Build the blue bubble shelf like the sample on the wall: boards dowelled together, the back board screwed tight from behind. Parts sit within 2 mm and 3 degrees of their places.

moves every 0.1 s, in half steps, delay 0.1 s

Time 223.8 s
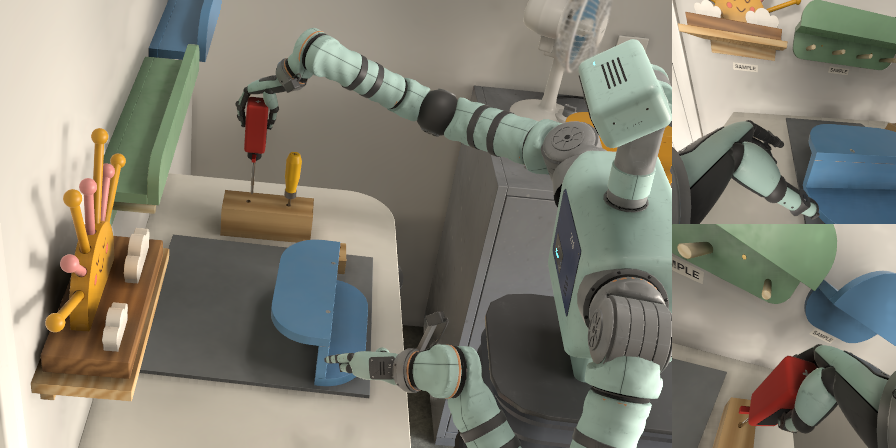C535 R480729658490598484413499548032t492517601i519558605m505565606e572716666 L531758528482562576597500524053t513505605i513417606m505463563e609770456

R500502503
R503496500
Rt510526494
hold
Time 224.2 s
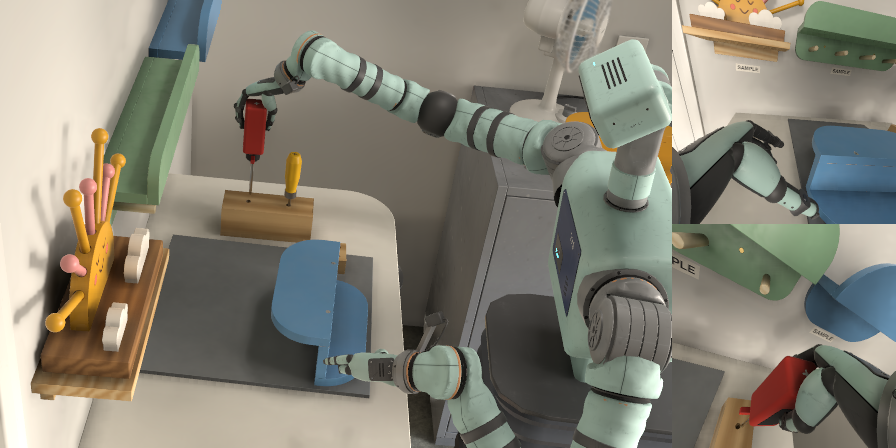C535 R479730659490598484413499548031t491518600i519558605m507565606e572716666 L531758527481562576597500524053t513505605i513417606m505463563e609770456

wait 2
R504494495
R505492494
hold
R504494498499500502500
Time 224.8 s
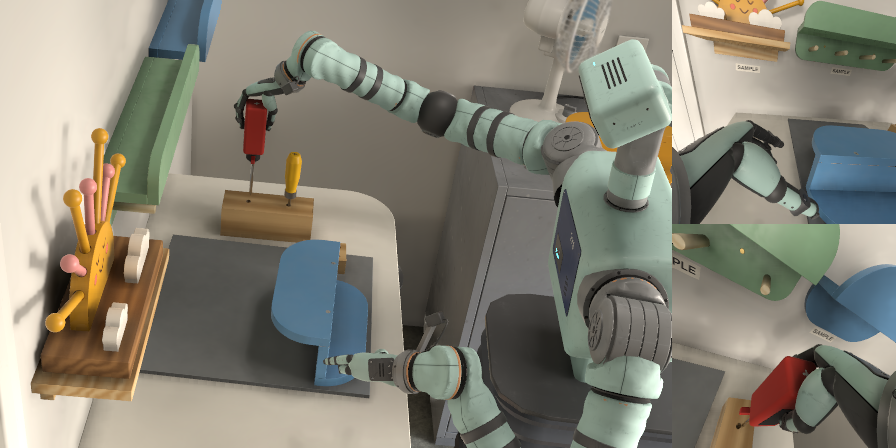C535 R479729658490598484413499549031t491518600i519558605m507565606e572716666 L531758527481562576597500524053t513505605i513417606m505463563e609770456

hold
hold
R503496500500498500500
R500498500498496499500
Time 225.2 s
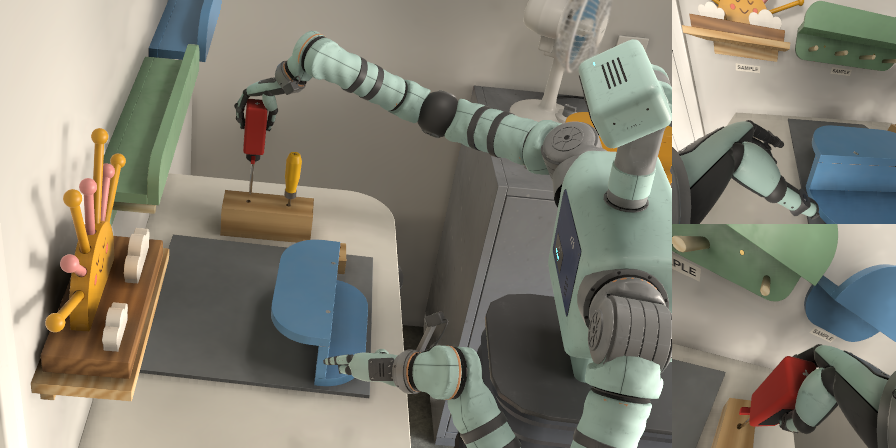C535 R479729658489598483413499548031t491518600i519558605m507565606e572716666 L531758528481562576597500524053t513505605i513417606m505463563e609770456

R498498499497496500500
hold
R501496498500498500500
R503496500
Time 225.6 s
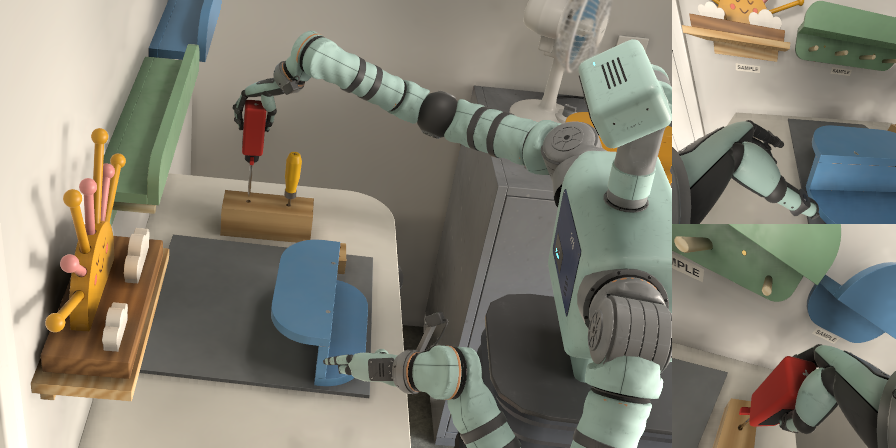C535 R479730658490598482411500546031t491518600i519558605m507565606e572717665 L531758528481562576597500524053t513505605i513417606m505463563e609770456

hold
hold
R504496498500502500500
R503498497
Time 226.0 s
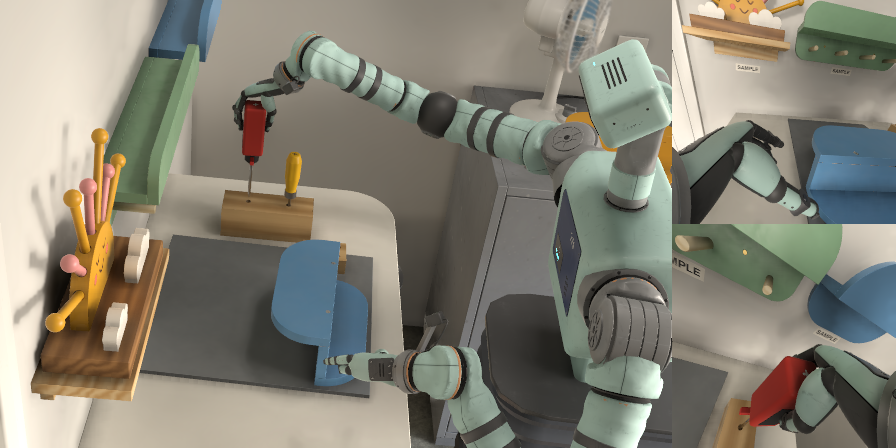C535 R479730658490598481411500546031t491518600i519558605m507565606e572717666 L531758528481562576597500524053t513505605i513417606m505463563e609770456

R503502497
R504508498t512525495m498486496
R504512498
R503516500
